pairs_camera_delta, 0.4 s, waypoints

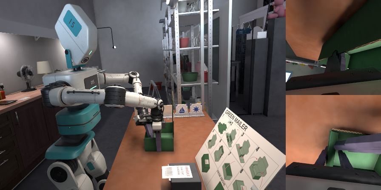R 93 299 1045, 9 97 24, 14 -25 96, 42. L 59 267 1054, 29 77 -56, 85 6 53, 0. Base. Camera 552, -8 -97 -23

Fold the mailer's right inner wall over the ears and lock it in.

R: position x=-1 y=+3 z=-2 rotation rx=-0.4 ry=+0.3 rz=+0.6 grip=-39 | L: position x=-4 y=+5 z=-7 rotation rx=-0.1 ry=+0.7 rz=+0.6 | base forward=+0 left=+0 turn_left=+0.0
